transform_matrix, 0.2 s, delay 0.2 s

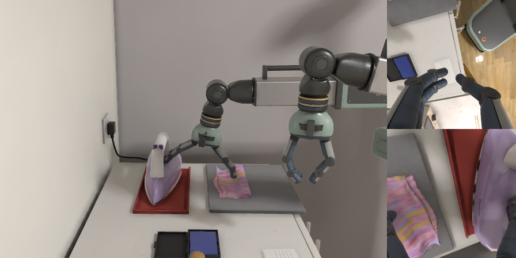R 628 -487 64, 15 -12 -98, 78 -59 19, 126, tips 0 -101 126, 12 100 130, -12 103 128. L 570 -102 185, 0 0 -100, -74 68 0, 14, tips 0 17 146, 12 -15 146, -12 -15 146. Camera 1174 554 539, -43 -86 -28, -89 45 1
right matrix: 0.604 0.783 0.146 0.628 0.797 -0.591 -0.124 -0.487 -0.010 0.191 -0.981 0.064; gripper: 0.126; thumb: 0.000 -0.101 0.126; index: 0.012 0.100 0.130; middle: -0.012 0.103 0.128
left matrix: -0.675 -0.737 0.001 0.570 -0.737 0.675 -0.004 -0.102 0.003 -0.004 -1.000 0.185; gripper: 0.014; thumb: 0.000 0.017 0.146; index: 0.012 -0.015 0.146; middle: -0.012 -0.015 0.146

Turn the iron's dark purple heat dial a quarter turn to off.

right matrix: 0.235 0.965 0.117 0.606 0.972 -0.234 -0.027 -0.531 0.002 0.120 -0.993 0.053; thumb: 0.000 -0.102 0.125; index: 0.012 0.099 0.131; middle: -0.012 0.094 0.134
left matrix: -0.675 -0.737 -0.001 0.570 -0.737 0.675 -0.003 -0.102 0.003 -0.002 -1.000 0.185; gripper: 0.015; index: 0.012 -0.014 0.146; middle: -0.012 -0.016 0.147
